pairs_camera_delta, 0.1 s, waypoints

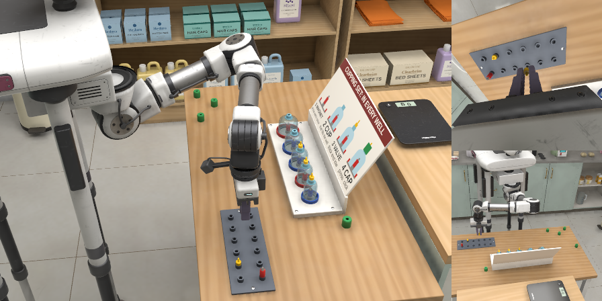R 45 146 1269, 2 80 60, -9 -60 79, 11. Base. Camera 991, -2 -79 -61

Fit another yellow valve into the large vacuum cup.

position x=+39 y=-79 z=+53 rotation rx=-0.1 ry=-0.2 rz=+0.2 grip=-11 | base forward=+0 left=+0 turn_left=+0.0
